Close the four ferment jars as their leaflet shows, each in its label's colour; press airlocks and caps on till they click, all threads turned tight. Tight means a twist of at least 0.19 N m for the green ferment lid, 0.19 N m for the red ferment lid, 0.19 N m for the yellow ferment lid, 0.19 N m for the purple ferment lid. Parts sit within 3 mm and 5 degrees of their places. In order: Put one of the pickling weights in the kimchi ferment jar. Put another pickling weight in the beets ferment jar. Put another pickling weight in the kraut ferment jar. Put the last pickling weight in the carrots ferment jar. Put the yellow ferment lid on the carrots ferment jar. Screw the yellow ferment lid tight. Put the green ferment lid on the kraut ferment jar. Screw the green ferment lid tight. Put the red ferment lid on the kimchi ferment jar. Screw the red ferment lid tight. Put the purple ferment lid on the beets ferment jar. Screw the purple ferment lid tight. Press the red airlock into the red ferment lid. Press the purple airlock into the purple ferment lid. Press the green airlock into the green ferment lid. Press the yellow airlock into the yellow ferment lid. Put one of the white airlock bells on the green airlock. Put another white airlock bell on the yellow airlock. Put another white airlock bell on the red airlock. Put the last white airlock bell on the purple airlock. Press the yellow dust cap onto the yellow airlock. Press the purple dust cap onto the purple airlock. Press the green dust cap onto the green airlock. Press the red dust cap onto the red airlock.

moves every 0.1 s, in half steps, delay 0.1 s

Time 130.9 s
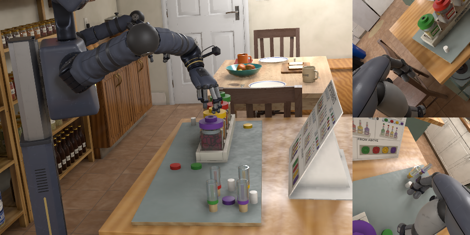C516 R525611652500600501555500416057t515511624i524583626m506583625r490541565l478539560e473546603 L475595837501600500410501544056t516489624i523418626m506418625r490460566l479461559e378568850

R494532390500442500500e388608385
R493534388499444498500e373620401
R493536385499444498500
R495538387499444498500
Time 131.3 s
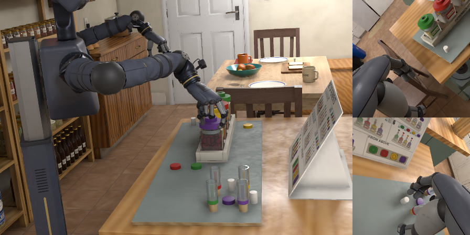C516 R524618628500600501585501447057t515511624i524583626m506583625r490541566l478539560e447570582 L475595837501600500410501544056t516489624i523418626m506418625r490460566l479461559e378569850

R496540388499444498500
R495546394499446498500
R495552410499460498500
R497552431499476498500
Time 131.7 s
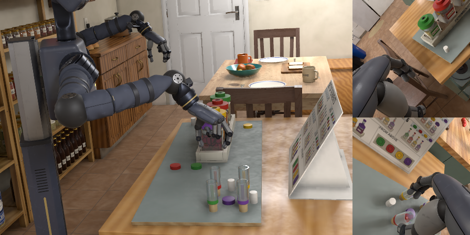C516 R524628606500600500598500481057t515511624i524583626m506583625r490541566l478539560e426585578 L474595837501600500410501544056t516489624i523418626m506418625r490460566l479461559e378569850

R499542460500488500500
R500530484
R500516497
hold
